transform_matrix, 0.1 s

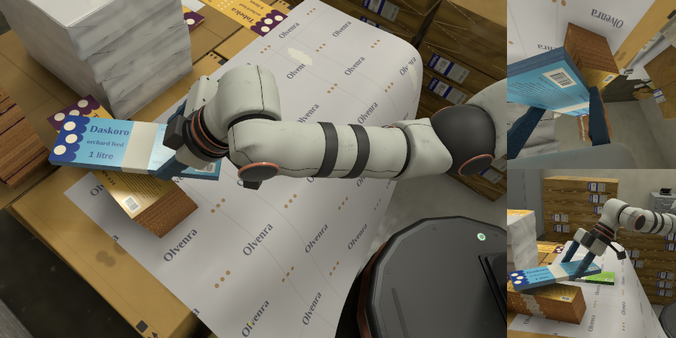R 643 -194 621, 56 -10 -82, 17 98 0, 87. Camera 569 122 1137, -10 -51 -85, -99 10 5
matrix: -0.810 0.173 0.561 0.643 0.144 0.985 -0.097 -0.194 -0.569 0.002 -0.822 0.621; gripper: 0.087

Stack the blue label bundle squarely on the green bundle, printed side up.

matrix: -0.802 0.199 0.563 0.634 0.159 0.980 -0.120 -0.200 -0.576 -0.006 -0.818 0.622; gripper: 0.077
